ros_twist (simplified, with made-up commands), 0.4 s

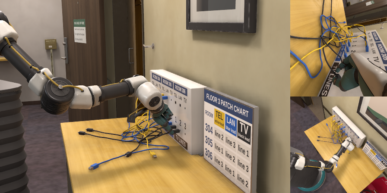R 543 -502 68, 53 -31 -79, 50 86 -1, 7, tips 16 30 124, 17 60 125, 7 44 65, -10 42 57, -22 41 52. Base. Camera -567 -1503 496, 69 70 -19, 71 -70 -2

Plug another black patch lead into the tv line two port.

twist: {linear: {x: 0.001, y: 0.000, z: -0.001}, angular: {x: 0.00, y: 0.00, z: 0.00}}
gripper: {position: 0.004}
thumb: {thumb_x: -0.002, thumb_y: 0.011, thumb_z: 0.000}
index: {index_x: -0.002, index_y: -0.008, index_z: 0.000}
middle: {middle_x: -0.002, middle_y: -0.001, middle_z: 0.013}
ring: {ring_x: 0.000, ring_y: -0.003, ring_z: 0.016}
little: {little_x: 0.004, little_y: -0.005, little_z: 0.015}
cmd_vel: {linear: {x: 0.000, y: 0.000}, angular: {z: 0.000}}
